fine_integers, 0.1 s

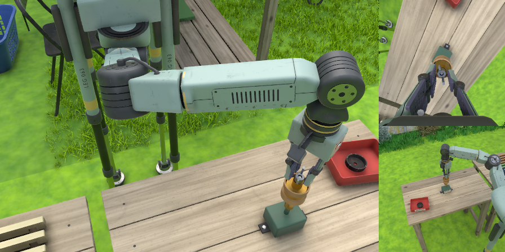R 706 282 207, 0 0 -100, 85 52 0, 25. Base. Camera 1067 -59 808, -66 19 -72, 27 96 0
70625,28236,20700,-15400,-27363,3,2486,0,0,0

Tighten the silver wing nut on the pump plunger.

70132,27959,23800,-15404,-27392,134,6492,-1,-1,-1
